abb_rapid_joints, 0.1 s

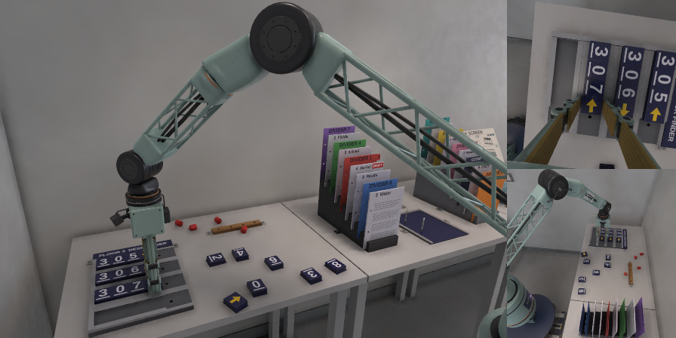R joints -32 51 82 0 47 -43, 802 476 44, 0 0 -100, 96 -27 0, 58. Torso joints 16. Base. Camera -17 749 639, 75 -58 -31, -61 -79 0
MoveAbsJ [-31.7,50.9,82.0,0.0,47.2,-42.8], vmax, fine, tool0;
g_MoveTo 58.5;
Set_torso [16.2];
Set_base [0.0,0.0,0.0];

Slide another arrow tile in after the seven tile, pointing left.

MoveAbsJ [-31.5,50.0,82.4,0.0,47.7,-43.0], vmax, fine, tool0;
g_MoveTo 58.8;
